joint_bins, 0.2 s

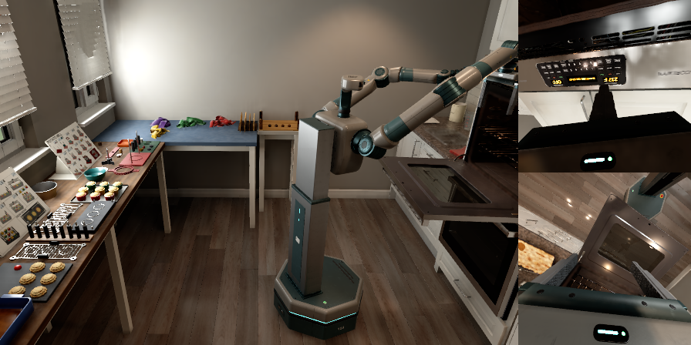R joints -21 142 34 57 132 -115 2, 524 -501 620, 0 0 -100, 0 100 0, 128. L joints 129 -6 -111 59 -158 25 -70, 823 -252 732, 81 -56 18, 57 82 -1, 0. Torso joints 747. Base. Camera -1117 -1617 1057, 35 84 -42, 92 -39 1

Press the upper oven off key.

128 128 128 128 128 128 128 255 123 122 128 111 127 120 126 0 128 128 128 128
